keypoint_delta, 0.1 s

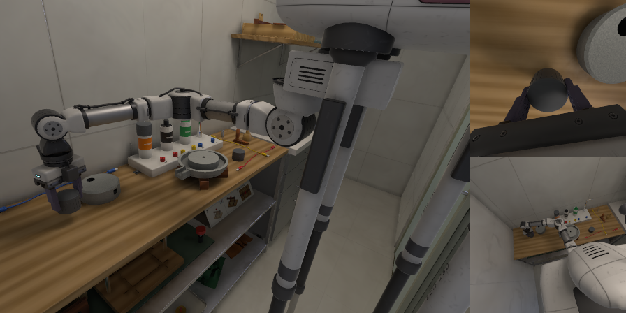R -432 452 575, 0 100 0, 34 0 94, 58. Base. Camera 1325, 4 43 90, 100 -10 0

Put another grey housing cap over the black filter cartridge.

R521464544507500508496500490 B500500500
